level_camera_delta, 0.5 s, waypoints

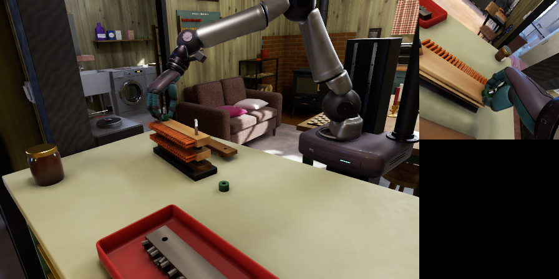R -146 214 793, 0 100 0, -81 0 -59, 17, tips 15 31 124, 21 64 125, 4 63 125, -12 58 122, -27 60 109. Base. Camera 1294, -1 35 94, 100 4 0

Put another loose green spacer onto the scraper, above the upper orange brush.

R500495500500500500512t500491500i500508500m500508500r500508500l499511500 B500500500
